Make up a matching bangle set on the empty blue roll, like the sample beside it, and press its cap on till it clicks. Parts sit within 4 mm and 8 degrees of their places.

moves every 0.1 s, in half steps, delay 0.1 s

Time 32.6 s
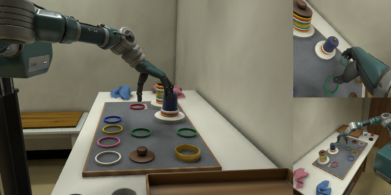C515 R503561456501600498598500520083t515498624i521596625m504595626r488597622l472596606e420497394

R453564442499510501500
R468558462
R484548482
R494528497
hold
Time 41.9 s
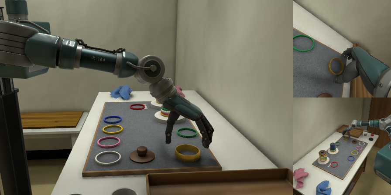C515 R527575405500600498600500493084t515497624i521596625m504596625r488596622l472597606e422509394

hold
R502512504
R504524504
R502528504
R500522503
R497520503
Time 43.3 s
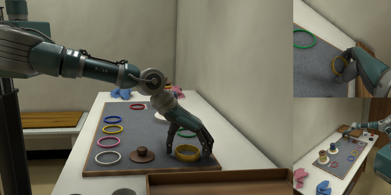C515 R527583405500600498600500493084t515497624i521596625m504596625r488596622l472597606e424513395

Rt500502500i500498500m500499500l500495502
Rt500507501i500496501m500498500r500493500l500493503
Rt500504500i500496500m500496500r500498500l501500500
Ri500495500m500495500r500496500l500497501
Rm500495500l500496501
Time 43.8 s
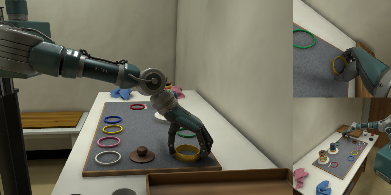C515 R527583405500600498600500493068t515506625i521588626m504589625r488588622l472592608e424513395

Ri500501500m500501500r500496500l500494501
Rt500506500i500498500m500500499
Rt500511500i500495500m500499500
R499494504
R499472507t501511500i499491500m500495500r500498500l500499500e501482501
R496446516500498497500r500497500l500498500
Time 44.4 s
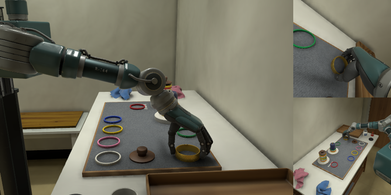C515 R527583405500600498600500493064t515509624i521588625m504588625r488584622l472586609e424513395

R493436543500494497500l500498500
R491440571500488500500
R493444587499486501500i500492500
R492448591500486500500e510472512
R491448592500486500500e515470516
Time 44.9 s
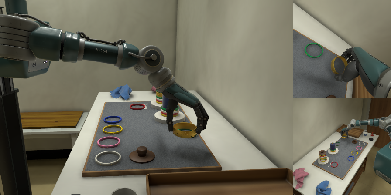C515 R526568418501600498600499500064t515508625i521588625m504586625r488581622l473583609e423505395

R489448591500486500500e516476518
R492448591500486500500e516476521
R490452589501486501500e521476525
R491450592501484501500e519476526
R489454594500484500500e522480529
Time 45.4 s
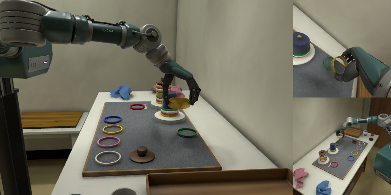C515 R524555442501600498599499513064t515508625i521588625m504586625r488581622l473583609e427497400

R489466597500484500500e522482532
R489480599500486500500
R491494601500486500500
R491504598500486500500
R491508577500488500500
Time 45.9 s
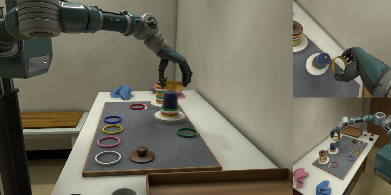C515 R522548467501600498596500527064t515508625i521588625m504586625r488581622l473583609e434493409

R493506554501492499500
R495504528
hold
hold
hold
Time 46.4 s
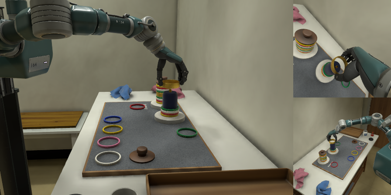C515 R521550479502600498594499533064t515508625i521588625m504586625r488581622l473583609e437494414

hold
hold
R497498503
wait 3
R497516500e503502503
R496534502
R496540502
R499538501
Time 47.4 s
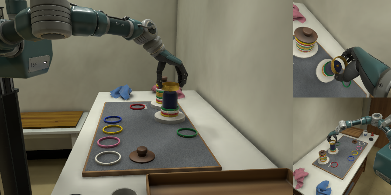C515 R520553479501600498594499533064t515508625i521588625m504586625r488581622l473583609e437494414

R499544501
R497554503
R497554503
R499544501
R499524501e503510503
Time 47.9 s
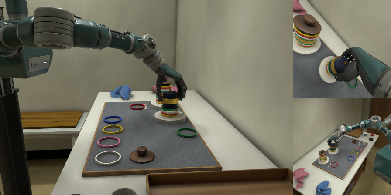C515 R520566479501600498594499533064t515508625i521588625m504586625r488581622l473583609e439501414

hold
hold
hold
R497500503t500509500i499494500m501497500
R499502501t500503500i500498500m500499500
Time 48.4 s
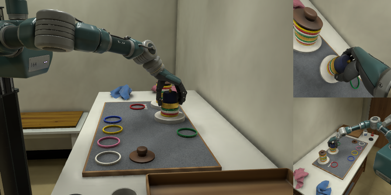C515 R520569479501600499594499533064t515508625i521588625m504586625r488581622l473583609e439502414

R499500501t500499500i500501500m500501500r500501500
R499492501t500499500r500502500l500502500
R497466503t500498500i500502500m500502500r500503500l500503500
R497442503t500498500i500503500m500503500r500503500l500503500
R500420497499498501500t500494500i500506500m500506500r500507500l500505499
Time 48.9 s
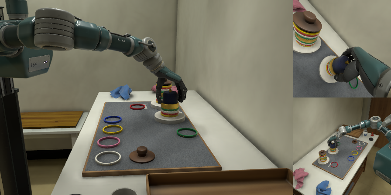C515 R520565479502600499594499533068t515506625i521589625m504588625r488584622l472586609e439501414

R502418489499494501500t500492500i500506500m500507500r500512500l500509497e490464496
R511460461500486500500
R522512436500478500500l500506498
R527546418499474501500
R527554418499474501500
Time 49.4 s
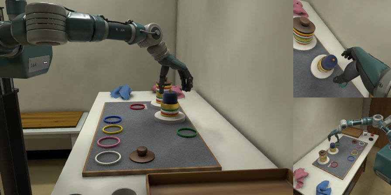C515 R524556469501600498590500544083t515498625i521596625m504595625r488596622l472596606e436498410

R525554420499474499500
R524554421499472499500l500501500
R521554427499472499500
R519552438500476500500
R510548460500486500500
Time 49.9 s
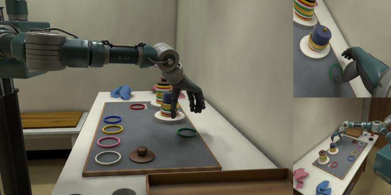C515 R531570448502600499576499565083t515498625i521596625m504595625r488596622l472597606e435514407

R504542481e509522514
R500524497
hold
hold
hold
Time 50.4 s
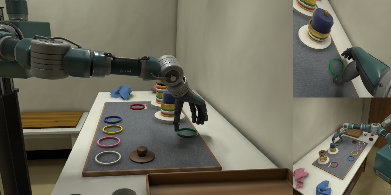C515 R533578444502600499574499568083t515498625i521596625m504595625r488596622l472596606e436519410

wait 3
R500514503
R504528504
R503534503
R499526504
R497514503497500500500
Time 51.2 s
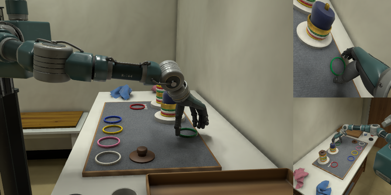C515 R534582444502600499574499568083t515498625i521596625m504595625r488596622l472596606e437522412

hold
hold
Rt500502500i500497500m500497500r500498500l500497501
Rt500508500i500492500m500495500r500493500l500496502
Rt500510500i500495500r500491500l500495502
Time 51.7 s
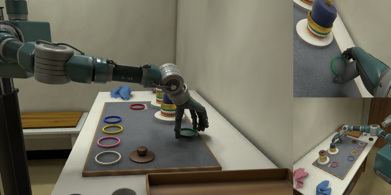C515 R534584444502600498574500568083t515498625i521596625m504595625r488596622l472595607e437523412

Rt500504500i500494500m501500500r500496500l500496501
Rt500504500i500494500r500497500
Rt500501500i500499500
Rt500504500i500498500m500498500
Rt500509500i500496501m500497500
R496498502t500512500i500494501m500496500
R496474504
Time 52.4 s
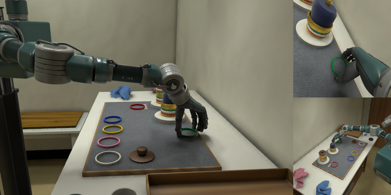C515 R534584444502600498574500567071t515505624i521590625m504594625r488587622l473588609e437523412

R493446510500500500500t501509500i500492500m500494500r500497500l500498500
R488422527501508499500t501509500i499490500m500496500
R483416547500514500500l500498500e492444485
R478416559500518500500t501510500
R478418564500520500500
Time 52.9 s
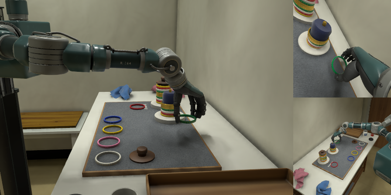C515 R532570449502600498577500564066t515508625i521589625m504589625r488584622l473586609e435514408

R477420563500520500500
R477418563500520500500e502440510
R477424563503522500500e500436514
R477436563503524500500
R477472563500524500500
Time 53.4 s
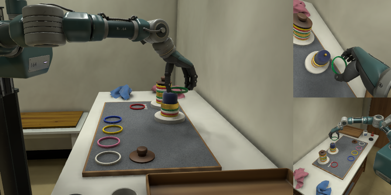C515 R526549465502600498588499548066t515508625i521589625m504589625r488584622l473586609e435497409

R478506559500522500500
R481526550501514501500
R484528537
R489518523500502500500
hold
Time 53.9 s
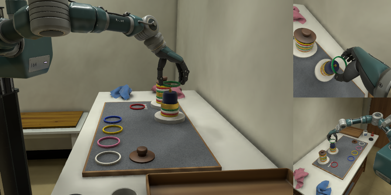C515 R521550478501600499594500534066t515508625i521589625m504589625r488584622l473586609e437492414

hold
hold
hold
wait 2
R499520501
R497540500
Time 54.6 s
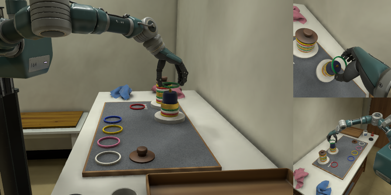C515 R520550479501600499594500533066t515508625i521589625m504589625r488584622l473586609e437492414

R497548500
R499542501e504518501
R497544503e506514505
R497544503e504522501
R499530501e504520501
